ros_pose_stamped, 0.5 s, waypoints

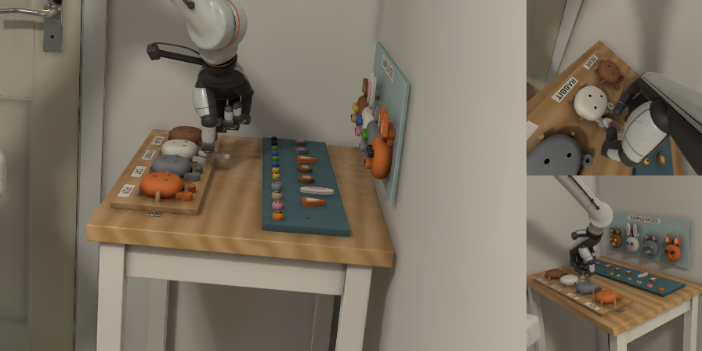R 578 -21 25, 4 -4 -100, 42 91 -2, 14, tips 25 41 155, 25 90 157, 9 62 98, -14 59 86, -31 56 77. Base. Camera 6 -1567 460, 39 88 -28, 92 -38 8
pose: {position: {x: 0.5778, y: -0.0205, z: 0.0252}, orientation: {x: 0.214, y: 0.976, z: -0.017, w: 0.025}}
gripper: {position: 0.0139}
thumb: {thumb_x: 0.0246, thumb_y: 0.0406, thumb_z: 0.1550}
index: {index_x: 0.0249, index_y: 0.0900, index_z: 0.1568}
middle: {middle_x: 0.0091, middle_y: 0.0617, middle_z: 0.0979}
ring: {ring_x: -0.0145, ring_y: 0.0592, ring_z: 0.0857}
little: {little_x: -0.0305, little_y: 0.0561, little_z: 0.0774}
base: {forward: 0.0000, left: 0.0000, turn_left: 0.000}

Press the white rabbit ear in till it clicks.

pose: {position: {x: 0.5785, y: -0.0212, z: 0.0267}, orientation: {x: 0.211, y: 0.978, z: -0.003, w: 0.000}}
gripper: {position: 0.0118}
thumb: {thumb_x: 0.0246, thumb_y: 0.0433, thumb_z: 0.1550}
index: {index_x: 0.0248, index_y: 0.0891, index_z: 0.1568}
middle: {middle_x: 0.0091, middle_y: 0.0616, middle_z: 0.1056}
ring: {ring_x: -0.0144, ring_y: 0.0578, ring_z: 0.0930}
little: {little_x: -0.0294, little_y: 0.0550, little_z: 0.0838}
base: {forward: -0.0002, left: 0.0001, turn_left: 0.000}
